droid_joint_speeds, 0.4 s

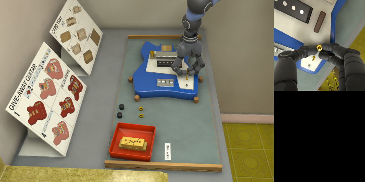R joints 123 46 -125 117 -71 16 -59, 681 -290 62, -1 0 -100, -81 -59 1, 5, tips 0 -16 159, 15 15 161, -15 8 159. Torso joints 548. Base. Camera 490 762 911, 29 -68 -67, -93 -35 -5

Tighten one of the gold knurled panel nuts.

[-0.07, 0.01, 0.10, -0.04, -0.06, -0.02, 1.66, 1.00, 0.000, 0.002, 0.000, 0.000, 0.003, 0.002, 0.000, -0.003, 0.000, 0.001, 0.000, 0.000, 0.000]
